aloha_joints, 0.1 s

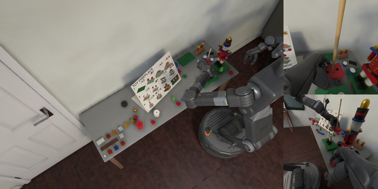R joints 24 81 -56 116 118 -42 -33, 270 -248 178, -37 34 -87, 68 73 0, 24, tips 15 20 124, 15 74 126, 7 43 74, -10 40 66, -22 39 59. L joints 54 42 -84 110 15 -46 113, 469 43 179, 11 -62 -78, -99 -17 -1, 28, tips 15 -17 124, 16 -75 125, 7 -44 64, -10 -41 57, -22 -41 52. Torso joints 382. Base. Camera -176 950 1684, 42 -18 -89, -54 -84 -8
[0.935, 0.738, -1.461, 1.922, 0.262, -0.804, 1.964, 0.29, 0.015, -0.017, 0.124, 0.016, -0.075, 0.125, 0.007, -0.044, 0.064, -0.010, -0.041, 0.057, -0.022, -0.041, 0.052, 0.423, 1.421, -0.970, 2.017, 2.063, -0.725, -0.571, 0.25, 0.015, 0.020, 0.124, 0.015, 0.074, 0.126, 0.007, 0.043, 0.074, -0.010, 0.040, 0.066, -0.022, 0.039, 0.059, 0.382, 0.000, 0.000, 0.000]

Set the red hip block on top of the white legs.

[0.955, 0.808, -1.498, 2.049, 0.312, -0.768, 1.900, 0.13, 0.017, -0.041, 0.119, 0.018, -0.052, 0.120, 0.007, -0.045, 0.062, -0.010, -0.042, 0.056, -0.022, -0.042, 0.051, 0.424, 1.421, -0.970, 2.017, 2.062, -0.725, -0.570, 0.25, 0.015, 0.020, 0.124, 0.015, 0.074, 0.126, 0.007, 0.044, 0.073, -0.010, 0.040, 0.065, -0.021, 0.039, 0.060, 0.382, 0.000, 0.000, 0.000]
